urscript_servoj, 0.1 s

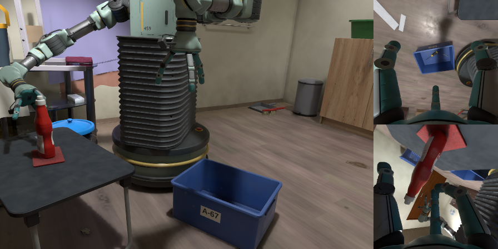R joints 41 50 -60 58 -59 69 -31, 548 -296 464, 31 83 -46, -94 35 0, 56, tips 0 -95 141, 6 2 144, -6 1 144. L joints 88 39 -88 78 -127 110 -86, 580 269 633, 0 0 -100, 0 -100 0, 142, tips 0 82 147, 71 -41 147, -71 -41 147. Torso joints 53. Camera 1393 482 775, -92 -22 -31, -25 97 4
servoj([0.7215, 0.8730, -1.0390, 1.0075, -1.0244, 1.2037, -0.5422]) # right
rq_move(154) # right
set_thumb([0.000, -0.095, 0.141]) # right
set_index([0.006, 0.002, 0.144]) # right
set_middle([-0.006, 0.001, 0.144]) # right
servoj([1.5436, 0.6799, -1.5380, 1.3684, -2.2180, 1.9234, -1.5032]) # left
rq_move(0) # left
set_thumb([0.000, 0.082, 0.147]) # left
set_index([0.071, -0.041, 0.147]) # left
set_middle([-0.071, -0.041, 0.147]) # left
set_torso([0.053])

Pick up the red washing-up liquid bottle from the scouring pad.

servoj([0.7283, 0.8028, -1.0501, 1.0101, -1.0404, 1.1258, -0.4845]) # right
rq_move(182) # right
set_index([0.001, 0.001, 0.142]) # right
set_middle([-0.001, 0.000, 0.141]) # right
